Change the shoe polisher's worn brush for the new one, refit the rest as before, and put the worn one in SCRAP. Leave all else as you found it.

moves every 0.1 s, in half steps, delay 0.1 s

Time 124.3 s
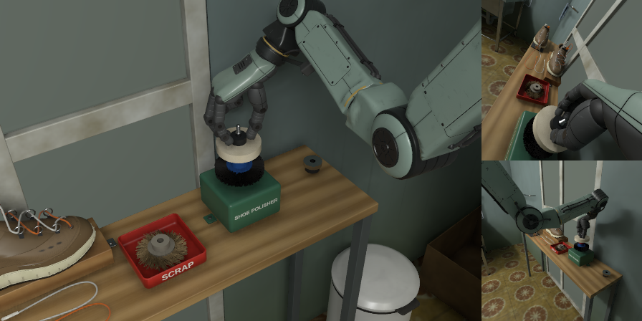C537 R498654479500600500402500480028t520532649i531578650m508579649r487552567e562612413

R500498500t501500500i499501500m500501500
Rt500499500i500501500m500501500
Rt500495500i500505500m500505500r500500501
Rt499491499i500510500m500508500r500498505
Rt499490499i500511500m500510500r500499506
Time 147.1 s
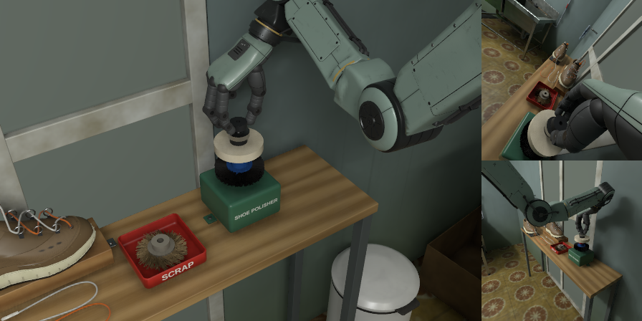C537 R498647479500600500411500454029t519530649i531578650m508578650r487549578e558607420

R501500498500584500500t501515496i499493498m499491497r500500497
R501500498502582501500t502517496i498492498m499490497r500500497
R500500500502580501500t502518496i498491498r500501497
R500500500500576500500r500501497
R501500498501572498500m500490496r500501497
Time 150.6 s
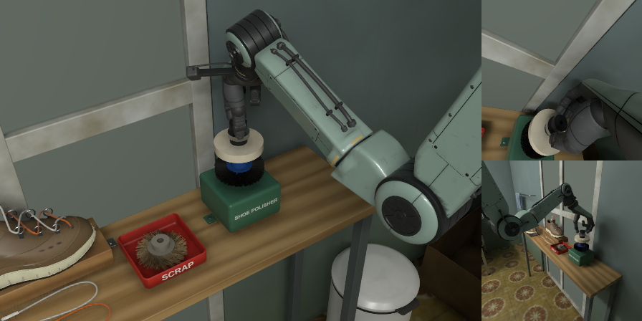C537 R498647479500600500483500599042t520526649i531587650m508587650r487548577e561620390

R500498500500432500500
R500498500499432502500
R499500502499432502500
R500500503499430502500
R502498501499430502500
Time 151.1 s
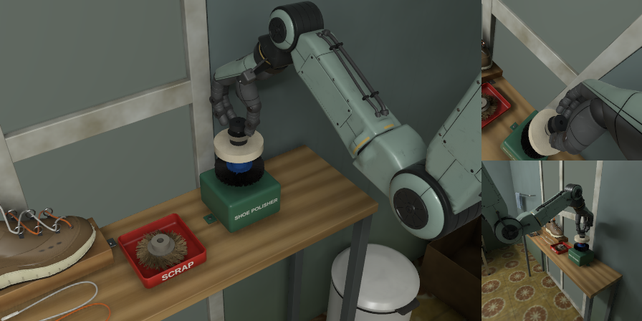C537 R498647479501600500427500568042t520526649i531586650m508586650r487548580e566620394

R502500501499430502500
R502500501500426500500
R499500502500420500500
R499498502499418502500
R502498501497416500500
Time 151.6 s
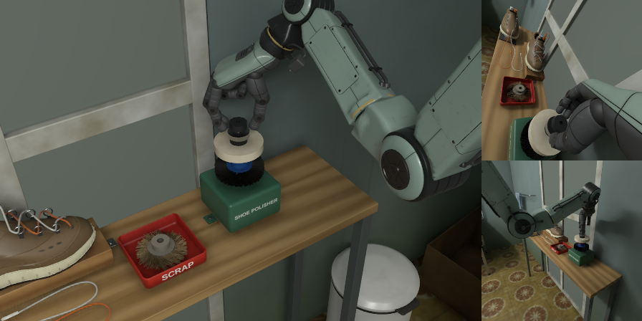C537 R498647479500600501400500504042t520526649i531586650m508586650r487548580e563615408

R502500501498414499500
R500498500498436499500
R498498499498472499500
R498498499498494499500
R501498498
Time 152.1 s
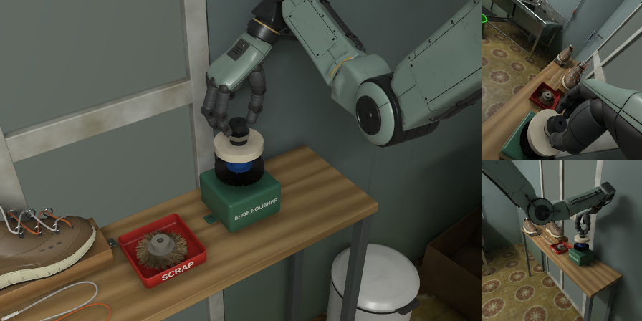C537 R498647479500600500416500446042t519526649i531586650m508586650r487548580e557605423

hold
hold
hold
R499502502
hold
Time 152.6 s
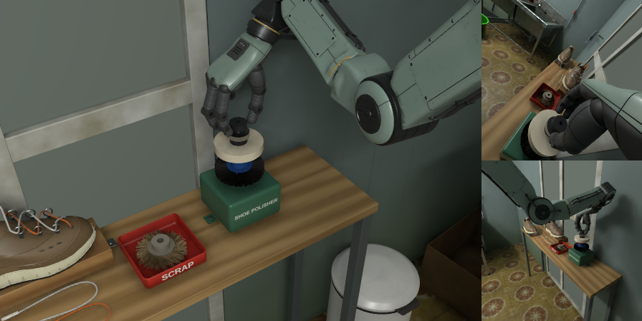C537 R498647479500600500416500446042t519526649i531586650m508586650r487548580e556605423

hold
Rt500501500i500498500m500499500
Rt500504500i500495500m500496500
Rt500505500i500494500m500494500
R500500500500502500500t500505500i500494500m500494500
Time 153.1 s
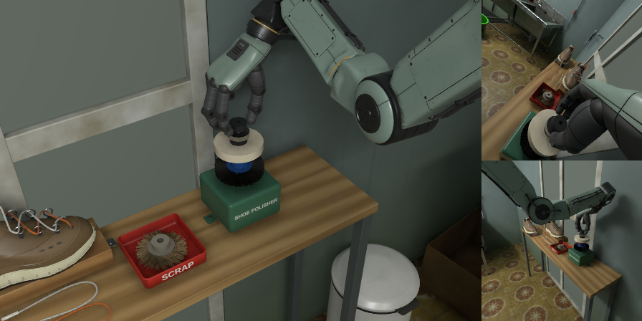C537 R498647479500600500416500446036t520528649i531583650m508583650r487548580e556604423

Rt500505500i500494500m500494500
R501500498500504500500t500499500i500494500m500494500
R500500500500506500500t500504499i500497499m500498499
R502502501500506500500t501512497i499495498m500495497r500500497
R503500500500512500500t502520495i499492497m500493496r500500496
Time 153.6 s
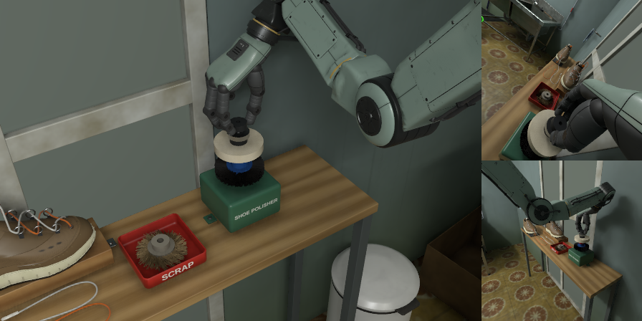C537 R498647479500600500414500449029t519530649i531578650m508578650r487548580e557605423

R502500501500540500500t502520494i499491497m500492496
R500500500500570500500t503520495i499490497m499491497r500500497
R501498498502584501500i498490497r500500497
R500498500502584501500r500500497
R498500499501582498500t503518495r500501497
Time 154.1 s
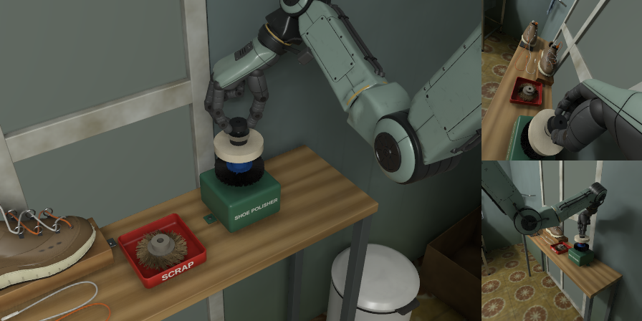C537 R498647479500600500400500492027t519533648i532578650m508578650r487548574e562613412

R498500499501578498500r500501497
R500498500502574501500
R500498500502572501500r500501497
R500498500501570498500
R500498500501568498500
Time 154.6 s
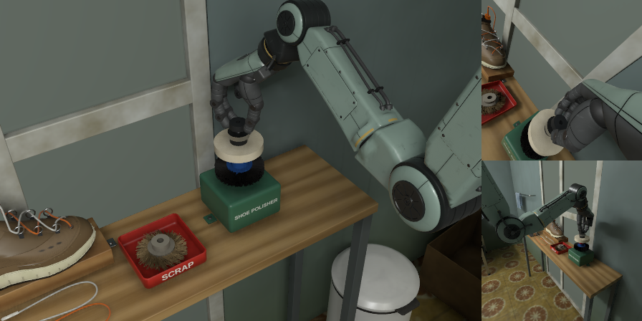C537 R498648479500600499421500561027t519532648i531578650m507578650r487550570e566620395

R500498500502568501500i498489497r499502499
R500498500500568500500
R500498500501568498500
R500498500501568498500
R500498500500570500500
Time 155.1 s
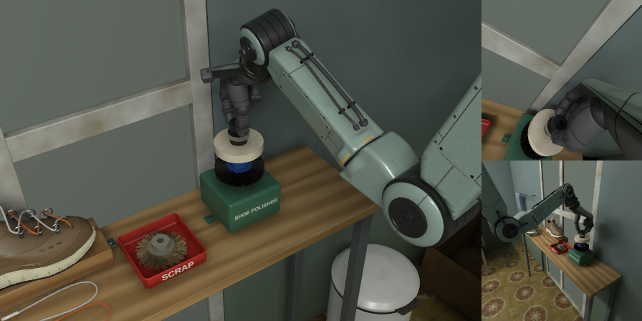C537 R498648479500600500481500598027t519532648i531578650m507578650r486552568e563621390

R500498500500574500500
R500498500498578499500
R500500500498582499500
R500498500500584500500
R500498500500580500500
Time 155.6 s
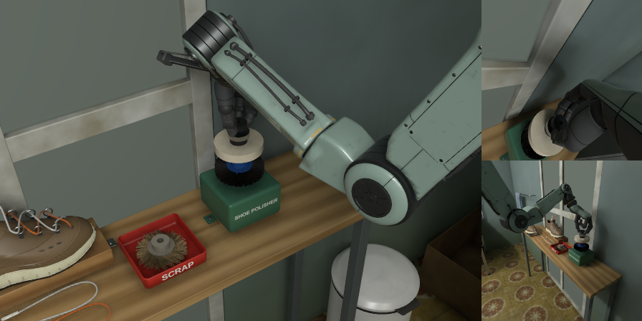C537 R498648479499600500551500586027t519532648i531578650m507578650r486552568e550616395

R500498500498550499500
R500498500498518499500
hold
hold
hold
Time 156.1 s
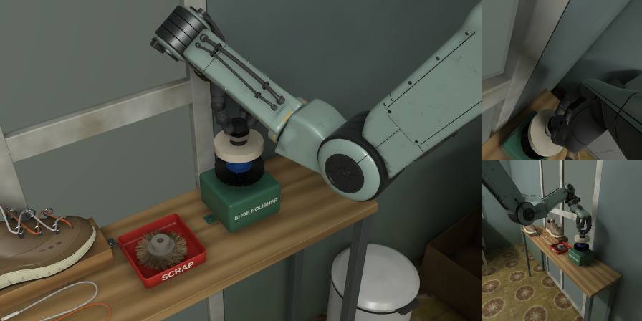C537 R498648479500600500575500566027t519532648i531578650m507578650r486552568e542610401

hold
R501496498
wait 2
R501496498500498500500t502510498i499495499m500495499
R501496498500496500500t499500500i500499500m500499500
R500496500500494500500t500499500i500501500m500501500
R500498500500486500500
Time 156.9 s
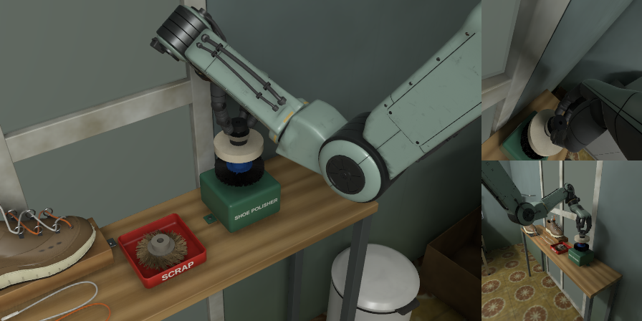C537 R498647479500600500574500567028t520531649i531579650m507578650r486552568e542611401

R501500498500458500500t500500499i500501500m500501500
R501500498500430500500t500499500i500501500m500501500
R501500498500420500500t500496500i500505500m500505500r500500501
R501500498502420501500t500494500i499507499m500507499r500498505
R500500500502422501500t500497500r500499506
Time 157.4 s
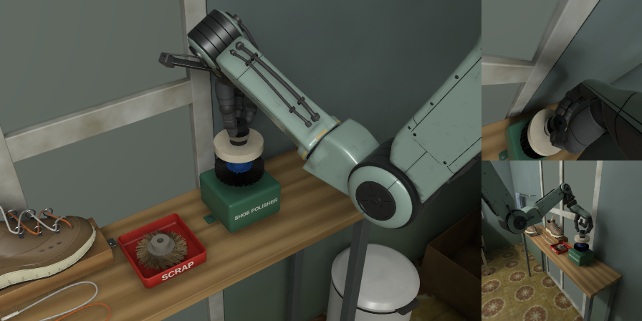C537 R498647479501600500529500596036t520527648i531583650m507583650r486552568e551617395

R500500500500426500500i500502500m501502500r500499506
R500500500499430502500t500501500r501499506
R500500500500432503500r501498505
R502502501500432503500r500498504
R502500501500432500500r500499502
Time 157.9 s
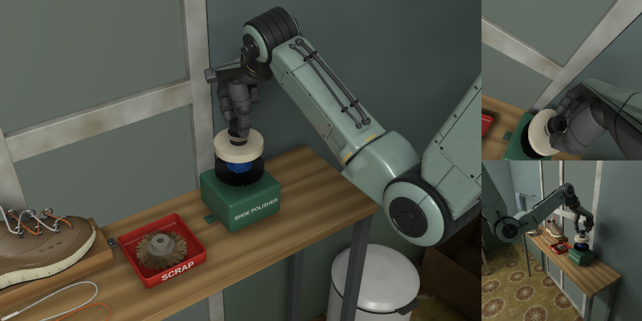C537 R498647479500600500462500592042t520526648i531586650m508586650r487549578e563621390

R500500500500432500500
R500502500499430502500
R502500501499430502500
R502500501499430502500
R500500500497428500500
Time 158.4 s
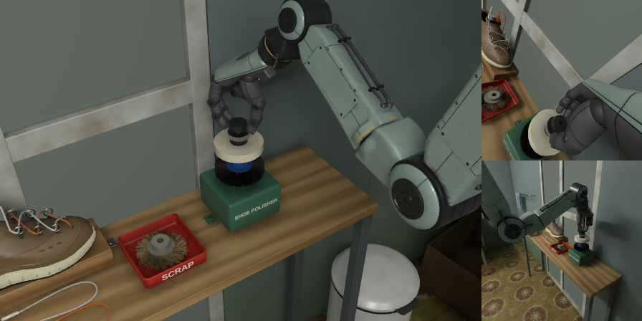C537 R498647479500600501413500550042t520526648i531586650m508586650r487548580e566620396

R500500500498424499500
R500500503500422500500
R500502503497418500500
R500500500497416500500
R500498500498416499500
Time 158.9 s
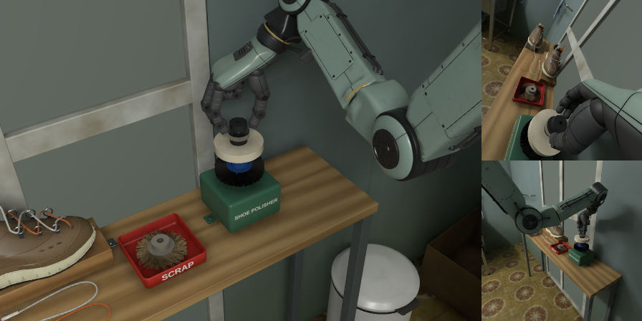C537 R498647479500600501401500486042t520526648i531586650m508586650r487548580e562612413

R500498500498442499500
hold
R501500498498496499500
hold
R501500498
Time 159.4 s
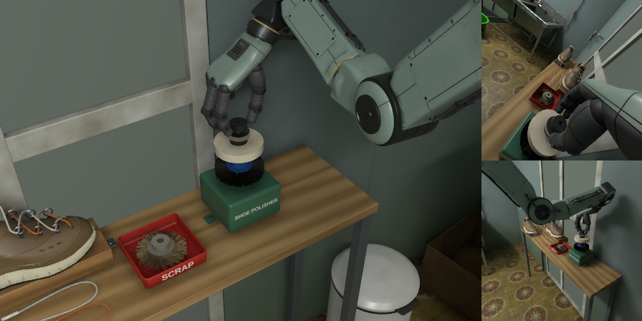C537 R498647479500600500416500446042t520526648i531586650m508586650r487548580e556605423

Ri500498500m500498500
Rt500504500i500495500m500495500
R500502500i500494500m500495500
R500502500500502500500t500504500i500494500m500494500
R500502500500504500500t500503500i500494500m500494500
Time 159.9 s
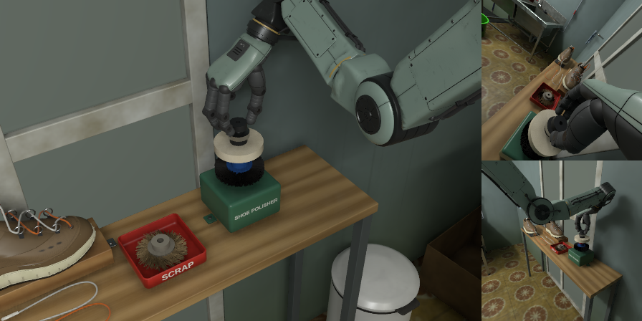C537 R498647479500600500416500446033t520529648i531581650m508581650r487548580e556605423

R500502500500504500500t500499500i500494500m500494500
R500500500500504500500t500501500i500498499m500498499
R500500500500506500500t501509498i499496498m499496497r500500498
R502502501500508500500t501518496i499494498m499493497r500500496
R502500501500534500500t502520495i499492498m499492497
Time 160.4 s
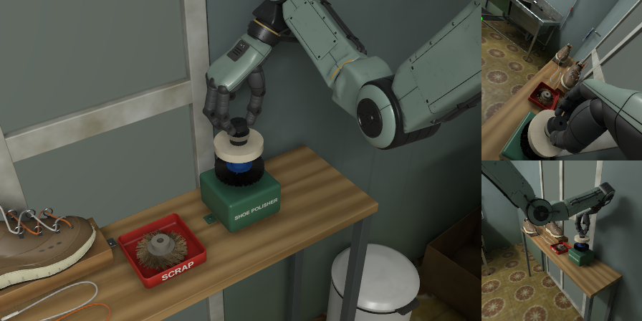C537 R498648479500600500413500450029t519530648i531577650m508578649r487548578e557606422

R500500500500568500500i499491498m500491497r500500496
R500500500500584500500m500490497r500500497
R500500500500584500500r500500497
R500500500502582501500i498490497r500501497
R501500498503578500500
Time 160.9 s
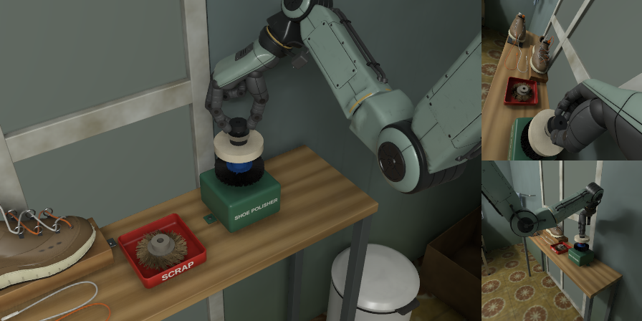C537 R498648479500600499401500513027t520531648i532577650m508578650r487549573e563615408

R501500498501574498500r500501497
R500500500500572500500
R501500498500572500500r500501497
R501500498501570498500
R501500498501568498500
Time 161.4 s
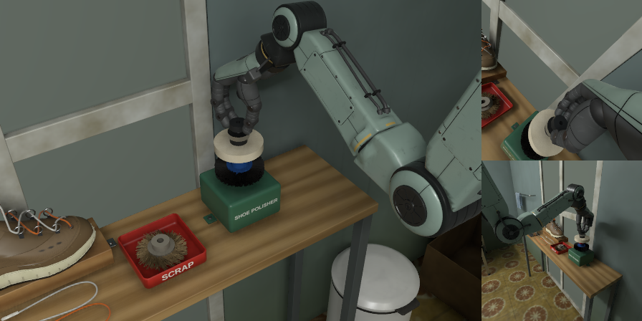C537 R498648479500600499433500574027t520532648i531577650m508578650r487550568e566620394

R501500498501568498500r500501499
R501500498501568498500
R501500498500570500500
R501500498498570499500
R501500498498572499500
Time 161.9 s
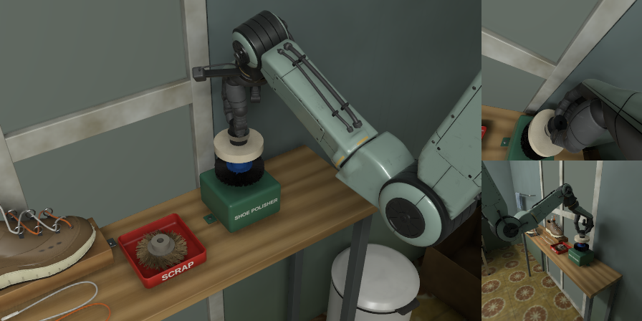C537 R498648479499600500491500600027t520532648i531577650m508578650r487551567e562620390

R500500497498576499500
R500500497498580499500
R498500499498584499500
R500500497498584499500
R500498497500558497500
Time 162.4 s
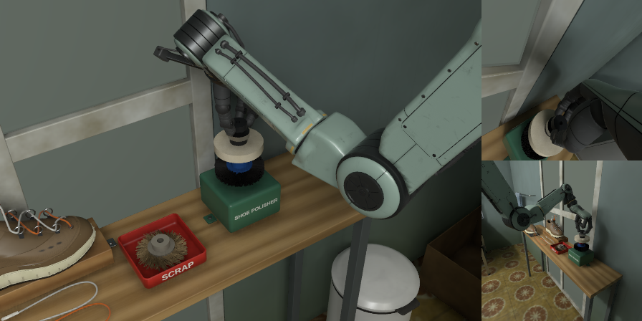C537 R498648479499600501562500578027t520532648i531577650m508578650r487551567e548614397

R498498499498522499500
hold
hold
Rt500511498i499494499m500494498
R500500497500496500500t500502500i500499500m500499500
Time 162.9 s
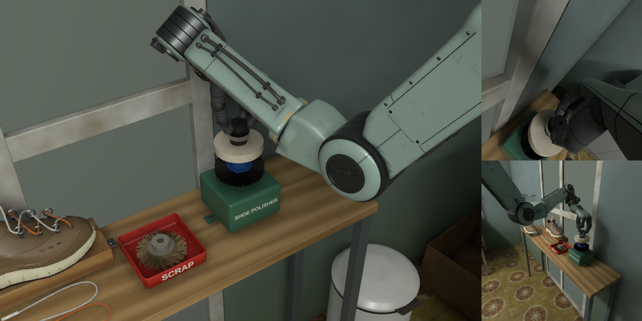C537 R498648479500600500575500566027t520532648i531577650m508578650r487551567e542610401

R500500497500492500500t500499500i500501500m500501500
R500500497500484500500
R500500500500458500500t499499500m500501500
R500500500499430502500i500500499
R500500500500420500500t499496500i500503500m500504500
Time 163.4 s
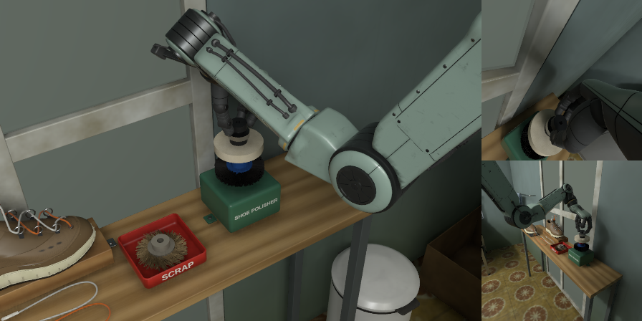C537 R498648479500600500557500582031t520530649i532580650m508580651r487551567e545613399

R500500500500420500500t500495500i499508500m500508499r500498505
R500500500500422500500t500496500i499507500m500506499r500497507
R500500500502426501500i499503500r500497508
R500500500500430503500t500501500r500499507
R502500501500432503500i500499500m500499500r500500505
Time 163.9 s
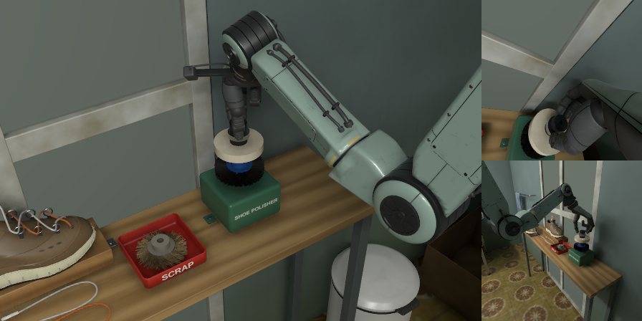C537 R498648479501600500494500600043t520525649i531587650m508587650r487548574e560620391

R502500501502432501500
R500500500500432500500r500500502
R500500500499432502500
R502500501499432502500
R502500501499430502500
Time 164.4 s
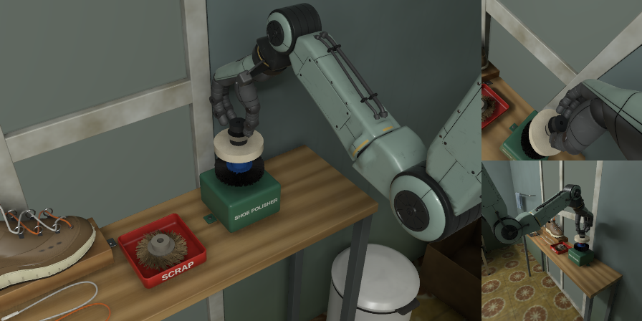C537 R498648479500600501430500571041t520526649i531586650m508586650r487548580e566621392

R500500503499428502500
R502500501497428500500
R502500501498426499500
R500500503500422500500
R500500500497418500500
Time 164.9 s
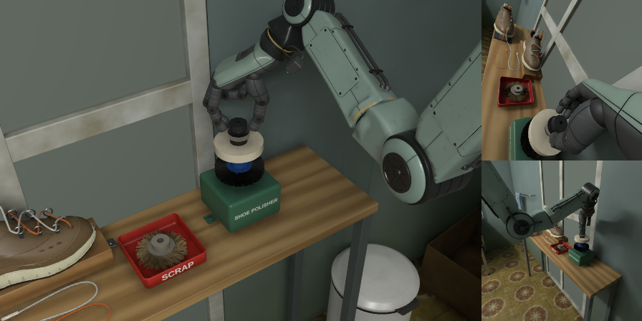C537 R498648479500600501401500517041t520526649i531586650m508586650r487548580e564616405

R500500500498416499500
R500500500498416499500
R500498500497442500500
R500498500497476500500
hold
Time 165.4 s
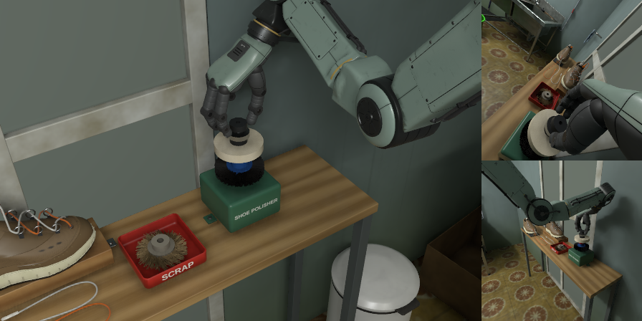C537 R498648479499600500415499447041t520526649i531586650m508586650r487548580e557605422

R501498498
Ri500498500m500499500
Rt500504500i500495500m500496500
R499500502501502498500i500495500m500495500
R500500500t500504500i500494500m500495500
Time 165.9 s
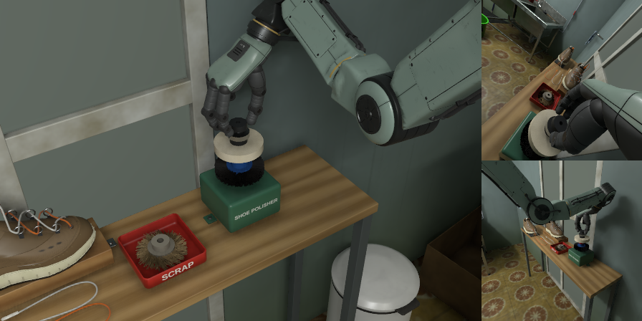C537 R498648479500600500416500446036t520528649i531583650m508584650r487548580e557605423

R501500498500502500500t499499500i500494500m500495500
R501500498500504500500i500494500m500495500
R500500500500504500500t500501500i500498500m500499500
R502500501500504500500t501510498i499496498m500497498r500501498
R502500501500508500500t501517496i499493497m500494497r500500496
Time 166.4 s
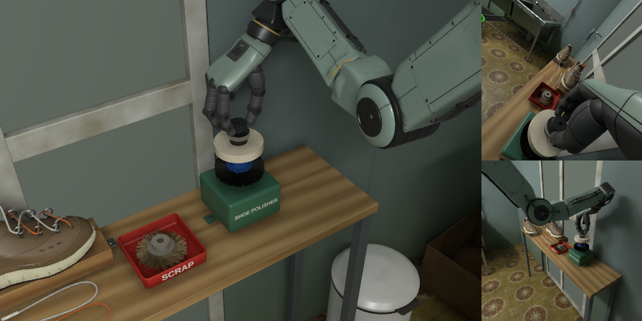C537 R498648479500600500414500448031t519528649i531578651m508579650r487548580e557605422

R502500501500536500500t502519495i499490497m500492497
R500500500500568500500r500500496
R500498500500582500500i498490497m499491497r500500497
R500498500500584500500t502517496r500500497
R500500500502582501500r500501497
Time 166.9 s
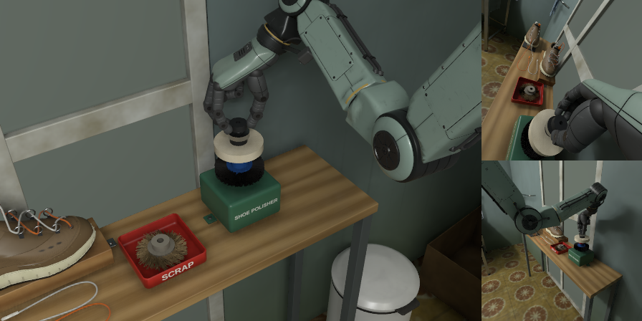C537 R498648479500600499400500497028t519532648i531577650m508579649r487548574e562612412

R500498500502578501500
R503498500502574501500r500501497
R501498498501572498500
R500498500501570498500r500501497
R500498500500568500500
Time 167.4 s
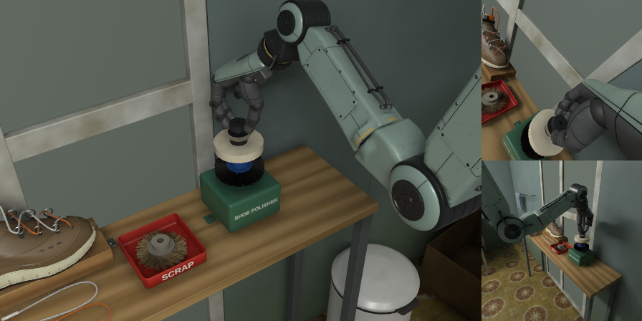C537 R498648479500600500423500564028t519532648i531577650m507578649r487550570e566620395

R501498498500568500500
R501498498501570498500r500501499
R501498498501570498500
R501498498500568500500
R501498498500568500500
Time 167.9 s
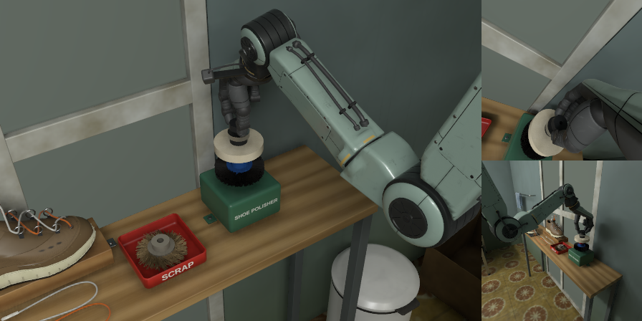C537 R498648479500600500479500598027t519532648i531578650m507579649r487551567e563621390

R501498498500574500500
R501498498498576499500
R500498500498580499500
R500498500498584499500
R501498498498584499500
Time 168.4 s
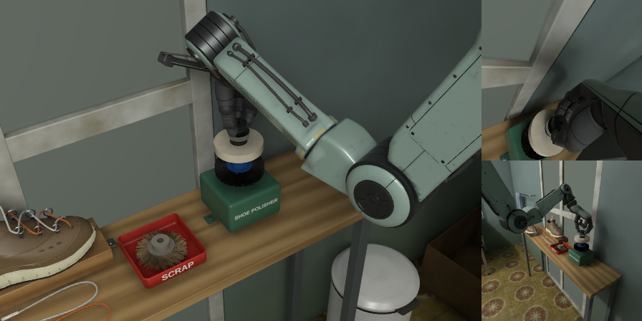C537 R498648479499600500549500587027t519532648i531578650m507578649r487551567e551616395

R501498498500558500500
hold
hold
R501498498498500499500t502514497i498491498m500493498
Rt502516496i498490497m500492497
